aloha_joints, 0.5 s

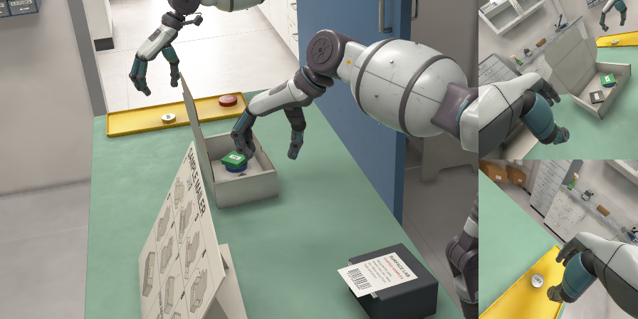R joints 55 64 -49 68 80 -49 -10, 743 -645 971, 0 1 -100, 99 10 0, 63, tips 22 16 153, 30 100 155, 5 100 155. L joints 74 37 -78 113 41 -64 49, 645 -29 1038, 8 -5 -100, -86 50 -9, 68, tips 21 -14 153, 30 -102 155, 6 -103 154. Torso joints 566. Base. Camera 1037 1036 1675, -25 -83 -50, -94 34 -9
[1.288, 0.645, -1.364, 1.969, 0.723, -1.120, 0.850, 0.57, 0.021, -0.014, 0.153, 0.030, -0.102, 0.155, 0.006, -0.103, 0.154, 0.959, 1.124, -0.853, 1.192, 1.400, -0.852, -0.180, 0.53, 0.022, 0.016, 0.153, 0.030, 0.100, 0.155, 0.005, 0.100, 0.155, 0.566, 0.000, 0.000, 0.000]

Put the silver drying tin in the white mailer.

[1.288, 0.645, -1.364, 1.969, 0.723, -1.119, 0.850, 0.57, 0.021, -0.014, 0.153, 0.030, -0.102, 0.155, 0.006, -0.103, 0.154, 0.918, 1.101, -0.862, 1.200, 1.364, -0.798, -0.148, 0.53, 0.022, 0.016, 0.153, 0.030, 0.100, 0.155, 0.005, 0.100, 0.155, 0.566, 0.000, 0.000, 0.000]
